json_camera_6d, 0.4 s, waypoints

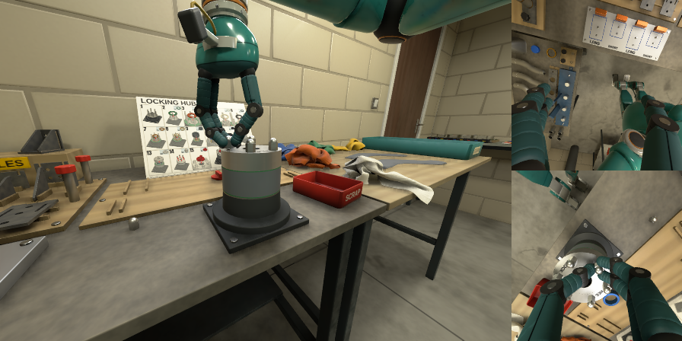R -40 -53 268, 0 97 26, -96 -7 27, 1, tips 0 -10 146, 12 8 146, -12 8 147. L -460 -191 -229, 0 97 26, 77 -17 62, 126, tips 0 75 145, 12 -74 147, -12 -74 147. Base. Head -40 15. Camera 1019, 0 -97 -26
{"right": {"position": [-0.040, -0.053, 0.268], "rotation": [-0.281, 0.248, -0.927, -0.960, -0.071, 0.272], "gripper": 0.001, "thumb": [0.000, -0.010, 0.146], "index": [0.012, 0.008, 0.146], "middle": [-0.012, 0.008, 0.147]}, "left": {"position": [-0.460, -0.191, -0.229], "rotation": [-0.643, -0.202, 0.739, 0.766, -0.167, 0.621], "gripper": 0.126, "thumb": [0.000, 0.075, 0.145], "index": [0.012, -0.074, 0.147], "middle": [-0.012, -0.074, 0.147]}, "base": [0.000, 0.000, 0.000], "head": [-0.698, 0.262]}

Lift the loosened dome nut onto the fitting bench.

{"right": {"position": [-0.041, -0.056, 0.271], "rotation": [0.575, 0.210, -0.790, -0.818, 0.151, -0.555], "gripper": 0.000, "thumb": [0.000, 0.001, 0.141], "index": [0.012, 0.001, 0.143], "middle": [-0.012, 0.001, 0.144]}, "left": {"position": [-0.460, -0.191, -0.229], "rotation": [-0.643, -0.202, 0.739, 0.766, -0.166, 0.621], "gripper": 0.126, "thumb": [0.000, 0.075, 0.145], "index": [0.012, -0.074, 0.147], "middle": [-0.012, -0.074, 0.147]}, "base": [0.000, 0.000, 0.000], "head": [-0.697, 0.262]}
